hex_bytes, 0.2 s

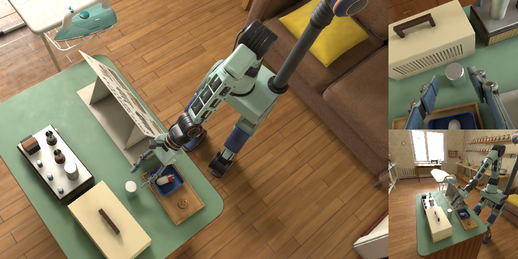R 24 1376 478, -52 75 -41, -61 1 79, 57. Camera 1511, 14 89 44, 99 -16 0

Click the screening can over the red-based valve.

7D7809813800800800955
